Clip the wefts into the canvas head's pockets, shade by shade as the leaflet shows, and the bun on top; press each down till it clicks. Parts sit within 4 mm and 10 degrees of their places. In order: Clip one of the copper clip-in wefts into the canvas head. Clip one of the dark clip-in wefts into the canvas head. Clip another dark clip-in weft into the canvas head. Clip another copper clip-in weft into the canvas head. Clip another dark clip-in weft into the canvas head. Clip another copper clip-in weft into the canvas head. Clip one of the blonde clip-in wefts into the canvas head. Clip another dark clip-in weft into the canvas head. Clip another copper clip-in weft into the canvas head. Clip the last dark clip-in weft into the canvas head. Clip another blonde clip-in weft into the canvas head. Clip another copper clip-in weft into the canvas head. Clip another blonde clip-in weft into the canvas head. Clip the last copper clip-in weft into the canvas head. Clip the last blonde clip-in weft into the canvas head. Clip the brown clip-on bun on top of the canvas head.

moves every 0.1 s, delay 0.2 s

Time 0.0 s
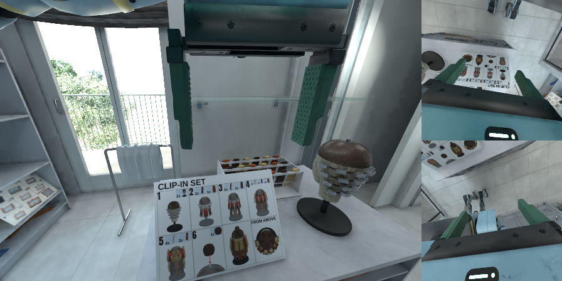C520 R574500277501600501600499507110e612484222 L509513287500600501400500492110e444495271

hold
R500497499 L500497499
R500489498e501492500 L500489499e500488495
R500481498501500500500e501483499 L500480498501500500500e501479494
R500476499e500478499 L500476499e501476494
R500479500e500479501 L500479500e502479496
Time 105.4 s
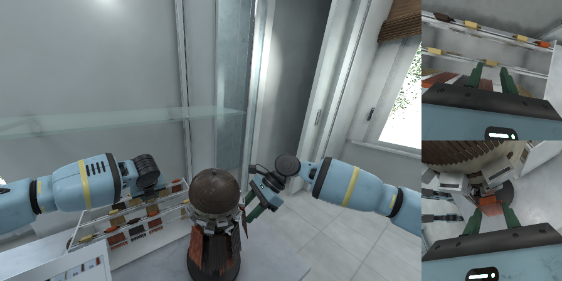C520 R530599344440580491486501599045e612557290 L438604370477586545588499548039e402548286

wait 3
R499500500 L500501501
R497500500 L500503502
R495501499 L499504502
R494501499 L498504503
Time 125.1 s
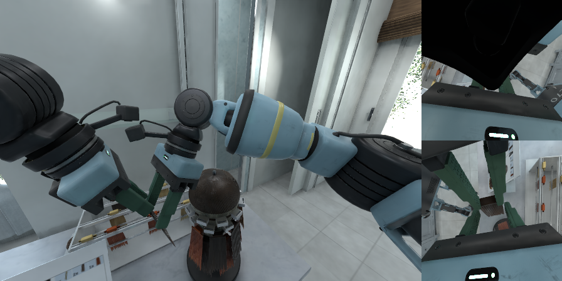C520 R474557305462587469437500578054e565531302 L471549304537588531564500423027e381523263

hold
hold
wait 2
L500500500500500500514
L500500500500500500512
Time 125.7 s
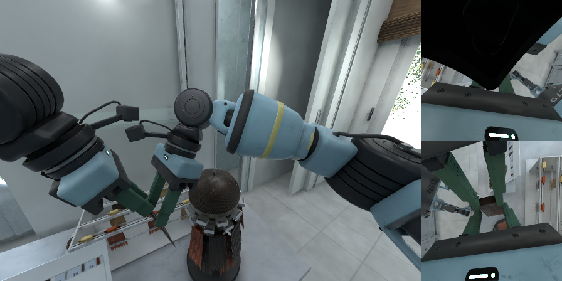C520 R474557305462587469437500578045e565531302 L471549304537588531564500423027e381523263

hold
hold
R502501502 L499497500
R506503505 L497493498
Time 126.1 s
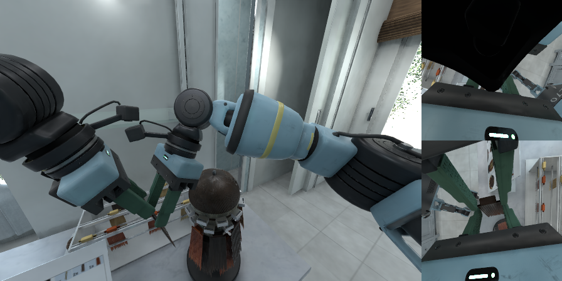C520 R474557305462587469437500578045e565531302 L471549304537588531564500423039e381523263

R513507507500501500500e513502500 L493490498500498500500
R522511507499502501500e525506500 L489488500500495500500
R531514504499506501500e536509499 L484489504499491501500
R537517499499510501500e549512495 L480494508499488501500
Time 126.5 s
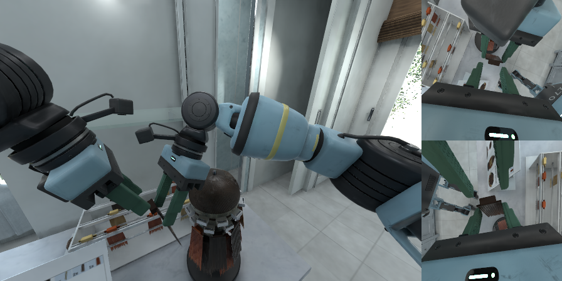C520 R478559307462587470438500578045e568531302 L469546303537588532566500425039e380522262

R539518493499514501500e552510491 L479503513500486500500
R536516490499517501500e551508487 L478512517501485499500
R532515490500517500500e543503485 L479523521503485498500
R530515492500517499500 L479533525505486498500
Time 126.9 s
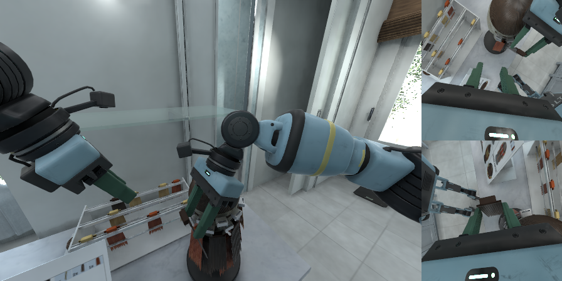C520 R494567306455586476453500588045e587536300 L460545307530588537578499438039e377522259

R529515497500518499500 L480540527505486497500
R530515502500518499500 L481543528506485497500
R533517508499517500500 L482540528506483498500e494516499
R537518515499517502500 L484536526504482499500
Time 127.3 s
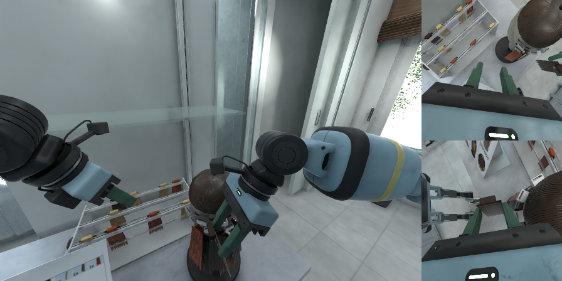C520 R507573304451587489478500598045e605537293 L451560319524584549590499456039e373530256

R540519521500516504500 L488531524502482499500
R541518526500516506500e535516470 L491527523500481500500
R537517528500516506500e527511473 L493522521497481501500
R529515529501515505500 L496518519495482501500
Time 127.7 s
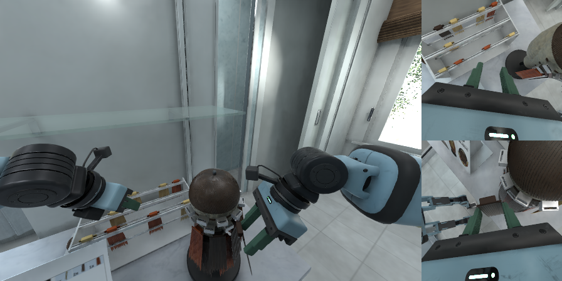C520 R523581311446584501503500600045e621543282 L445575330512581557598499482039e372536258

R518513527501514503500 L499516518495483500500
R508512525501513502500 L501515517494483500500
R500509522501511501500 L503514517492483499500
R494507518500508501500 L505514516491483498500
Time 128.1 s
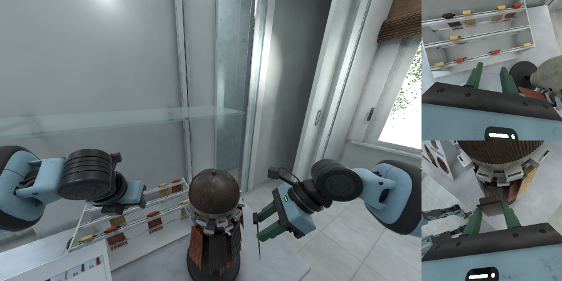C520 R534588324442580516527501596045e630548274 L443584339495586551599499512039e382537270

R491504513500505500500 L506515516492484498500
R492502507500503500500 L507517516493486498500e525503519
R495501503 L507519516494488498500e522504516
L505522516496489498500
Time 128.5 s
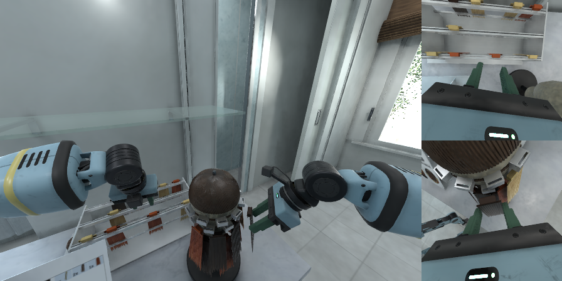C520 R531590330444580521536501593045e627549277 L446591346487592537593499535039e392538279

R500500500 L502524514498492499500
L500522511500495500500
L499517507500498500500
R500500500 L499511505
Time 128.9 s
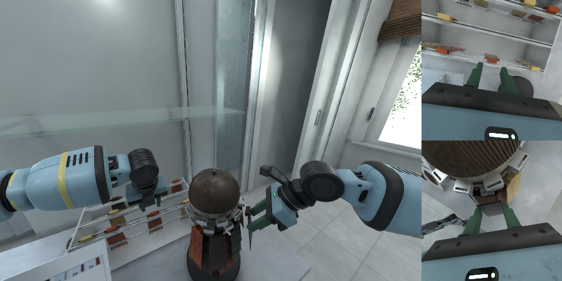C520 R531590330443580521536501593045e626549277 L447599352485594531589499547039e398542283

L500506503
L500502501
hold
hold
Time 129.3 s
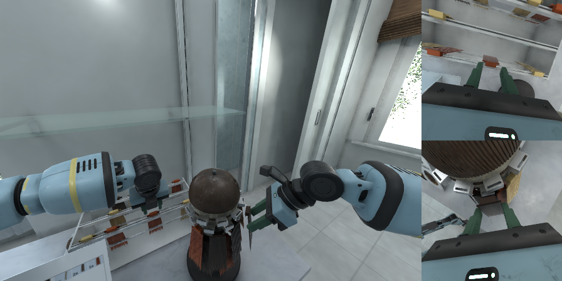C520 R531590330443580521536501593045e626549278 L447603354485594531588499547039e399545285

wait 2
R499500500 L500501500
R497500501 L499503501
R495500502 L499505502
R494500502 L499505502
R495500502 L499505501
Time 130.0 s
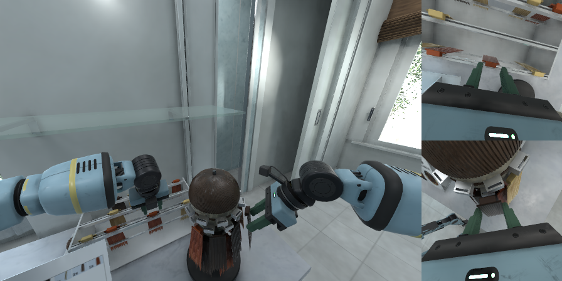C520 R530590331443580521536501593045e625549279 L446604354485594531588499547039e399545285

R495500502 L499505501
R495500502 L499505501
R495500502 L499505502
R496500502 L499505502
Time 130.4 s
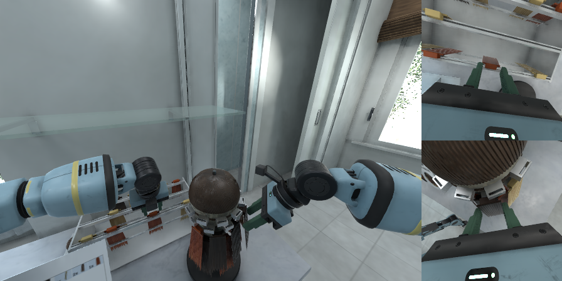C520 R528590331443580521536501593045e624549280 L446606355485594531588499547039e399546285

R497500501 L499505501
R499501500 L499505501
R500502500 L499505502
R500502500 L500504502
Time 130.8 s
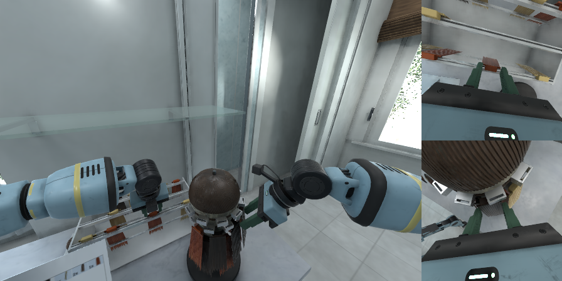C520 R526590332443580521536501593045e623549281 L446608355485594531588499547039e400547285

R500502500
R500502500 L500501500500500500476
R500502500
R500503500
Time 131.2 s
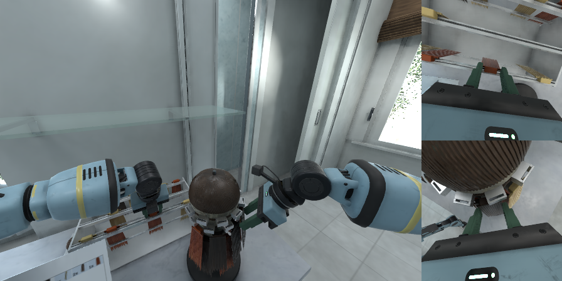C520 R526591332443580521536501593045e623549281 L445610356485594531588499547039e400548285

R500504500
R500505500
R500505500
R500500500
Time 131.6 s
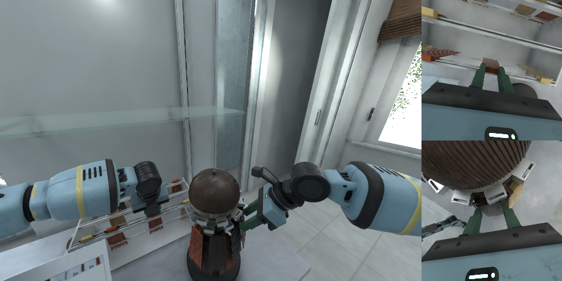C520 R526592332443580521536501593045e623550281 L445610356485594531588499547027e400548285

hold
hold
hold
hold
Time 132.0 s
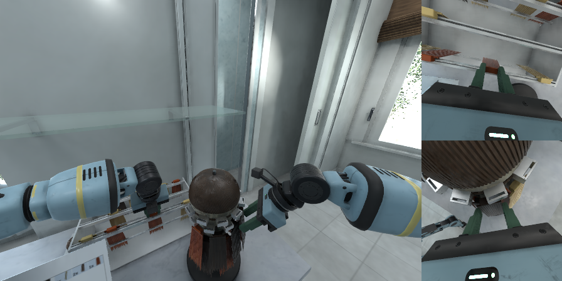C520 R526593332443580521536500593045e623550281 L445610356485594531588499547027e400548285

hold
R500499500500500500515
R500499500499500500506
hold
L500497500
L500491500
L499481500501501501500
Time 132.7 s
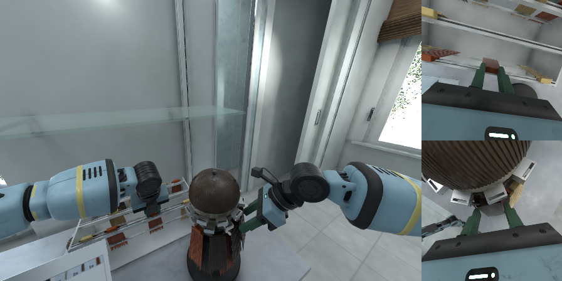C520 R526593332443580521536501593051e623550281 L445610356485594531588499547027e400548285

L498472501503502502500
R503500499 L497462500506505502500
R508498497 L496457497508508503500
R512494493500499500500 L497458492509512504500e482479486
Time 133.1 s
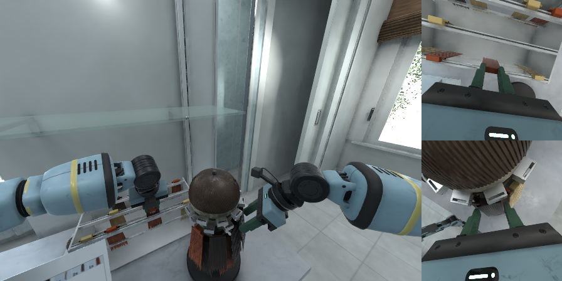C520 R526593332443580521536501593051e623550281 L445602356484593533589499546027e399545284

R515488490500496500500 L499460486508515503500e480480482
R512480487500493499500 L502463479507517502500e478483480
R505473483499489498504 L504469473504518501500
R494464482500486497500 L506471471501518500500
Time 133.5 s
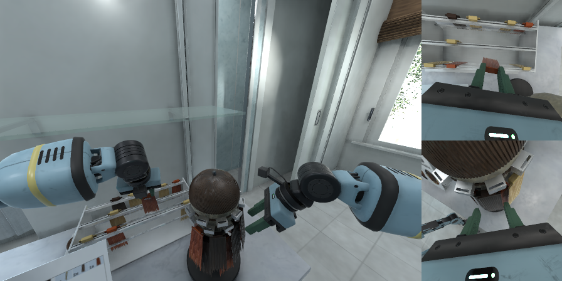C520 R531590330443580519533501594051e626550278 L444584353486587548595499530027e392537278

R483461480499483496500 L507474468499518500500
R473460480499482496500e477479521 L509473467499519500500
R466463481500482497500 L510472467498519500500
R461467482500482497500 L511472468498519500500
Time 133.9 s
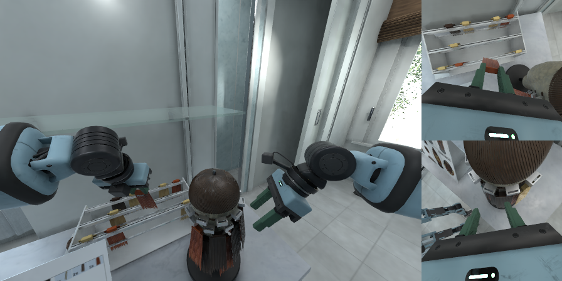C520 R527574320444583505510501599055e622542281 L447570338501585553600499499027e381531267

R459473484500482497500e459480525 L511473469498519500500
R459475489500481498500e456481523 L512472470499519500500
R461477493500481498500e456485520 L513472471499519500500e496489489
R465475497501482499500 L515473473499519500500
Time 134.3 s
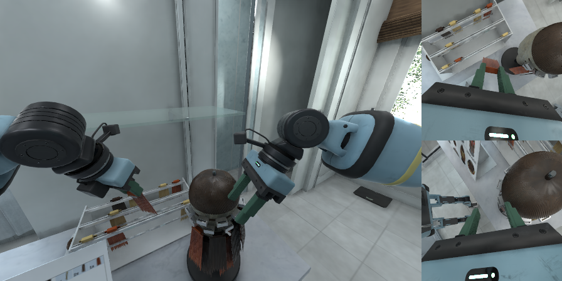C520 R511560313449585491483501599055e605533292 L452558324515586549596499471027e377528262

R468473500501482499500 L517477475499518500500
R469475501501483499500 L518483477499518500500
R470479500501485499500 L518488480499518500500
R470487498501487499500e460491504 L518495483499516500500
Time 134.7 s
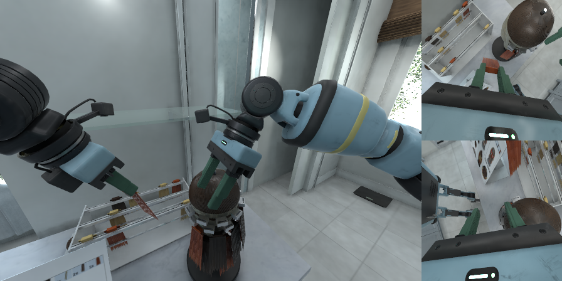C520 R496548312455586477456501590055e584528298 L459546312528586543584500446027e377524260

R471496495501489499500e464492502 L517500486499514501500
R475504493501492500500 L516505490499511501500
R481510493500495500500 L514509493499508501500
R488511495500497500500 L511510496499506501500
